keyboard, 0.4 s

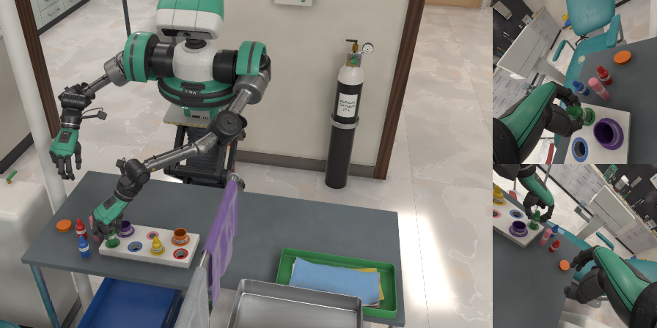R -544 955 1262, 0 100 0, -20 0 -98, 40, tips 15 19 125, 24 74 125, 6 75 125, -10 40 66, -21 39 59. L -399 1038 1071, 0 100 -1, 86 0 51, 20, tips 14 -28 124, 24 -64 125, 6 -63 125, -10 -43 56, -22 -42 51. Base. Camera 1115, 0 59 81, 100 -1 0

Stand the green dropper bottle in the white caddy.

R> x1 L> f4 x15
